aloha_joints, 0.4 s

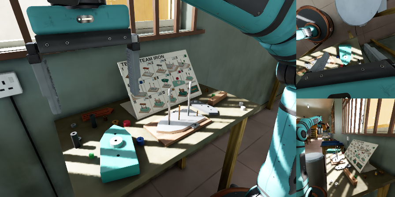R joints -82 2 67 0 111 81, 144 559 343, 0 0 -100, -1 100 0, 110. Camera -101 584 448, 82 -37 -44, -43 -90 -5
[-1.424, 0.036, 1.164, 0.000, 1.940, 1.418, 1.00]

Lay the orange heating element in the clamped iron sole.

[-1.437, -0.156, 1.358, -0.142, 1.878, 1.170, 1.00]
